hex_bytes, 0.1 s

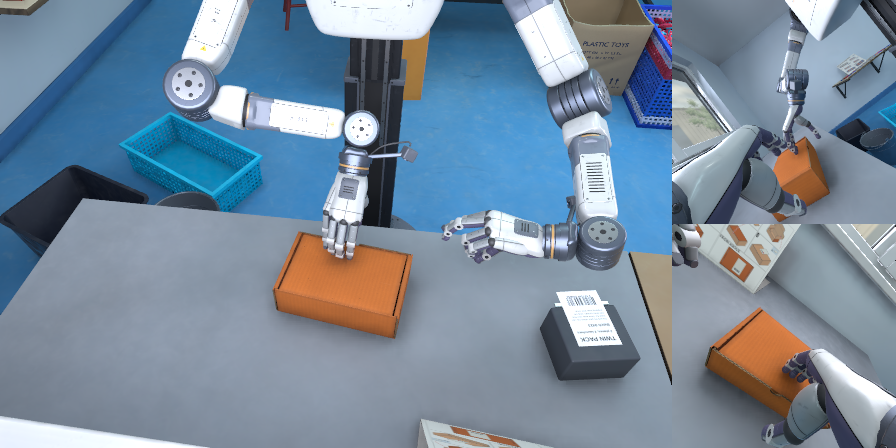R 24 762 664, 0 100 -1, -27 -1 -96, 78, tips 15 0 124, 21 94 125, 4 94 125, -13 93 122, -28 94 107. L 233 704 593, -62 77 18, 74 64 -20, 75, tips 15 -2 126, 23 -95 127, 5 -90 128, -11 -41 94, -22 -45 95. Base. Camera 1608, -1 74 68, 100 1 0

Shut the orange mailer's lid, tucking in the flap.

8008008008008008003658008008008008008008008008008008008008008008008008008008008008000008008008007FE7EB7FB8057EC7FC7FB7F37DF7F87F07D7800800800
